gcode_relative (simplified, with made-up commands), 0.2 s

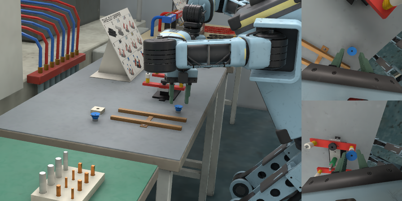R 383 -167 121, -1 0 -100, -94 -35 1, 30. L 363 92 48, 0 0 -100, -91 -41 0, 46. Base. Camera 68 1643 581, 24 -92 -32, -96 -27 6

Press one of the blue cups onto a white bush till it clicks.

T1 G91 G1 X0.2 Y0.2 Z-0.6 A0.0 B0.0 C0.0 S17.7
T2 G91 G1 X0.2 Y0.1 Z-3.6
